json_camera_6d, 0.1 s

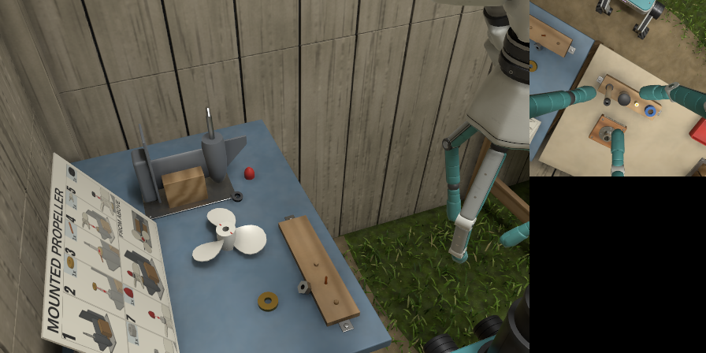R 234 64 513, 5 75 66, 32 61 -72, 55, tips 0 -34 200, 29 17 199, -29 17 199. Base. Camera 1583, -5 -75 -66
{"arm": {"position": [0.234, 0.064, 0.513], "rotation": [0.946, -0.248, 0.210, 0.321, 0.613, -0.722], "gripper": 0.055, "thumb": [0.000, -0.034, 0.200], "index": [0.029, 0.017, 0.199], "middle": [-0.029, 0.017, 0.199]}, "base": [0.000, 0.000, 0.000]}

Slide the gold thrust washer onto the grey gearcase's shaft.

{"arm": {"position": [0.204, 0.051, 0.534], "rotation": [0.946, -0.248, 0.210, 0.321, 0.612, -0.723], "gripper": 0.055, "thumb": [0.000, -0.034, 0.200], "index": [0.030, 0.017, 0.200], "middle": [-0.030, 0.017, 0.200]}, "base": [0.000, 0.000, 0.000]}
